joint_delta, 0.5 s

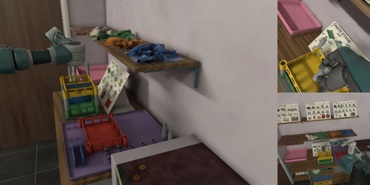R joints 90 14 -82 99 57 -82 79, 539 144 316, -3 13 -99, 99 15 -1, 16, tips 15 30 124, 21 60 126, 3 61 125, -13 54 121, -28 57 109. Torso joints 745. Base. Camera -66 -1144 679, 64 67 -38, 73 -69 1

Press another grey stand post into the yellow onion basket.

R500320466337473520535484t502516495i500491497m501494498r500500500l500500500 T502 B500500500
